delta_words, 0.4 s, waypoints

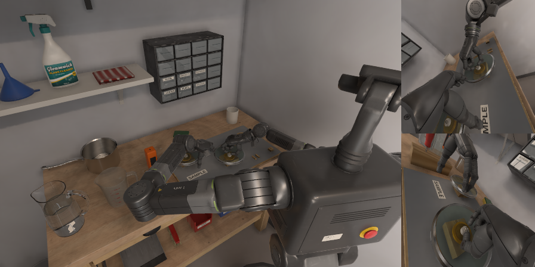R 143 782 909, -22 97 2, -94 -22 26, 8, tips 18 30 106, 18 63 108, 6 43 74, -10 40 66, -21 39 60. L 19 732 821, 11 98 14, -59 18 -79, 96, tips 15 12 123, 21 -105 124, 4 -106 125, -12 -103 122, -28 -101 104. Base. Camera 836, -1 58 81, 100 1 0

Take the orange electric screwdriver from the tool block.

R up 4 open 1t500500500i500500500m500500500l500500500 L left 1 up 4 ccw 1t500498500i500501500m500499500r500496499l500498499 B500500500
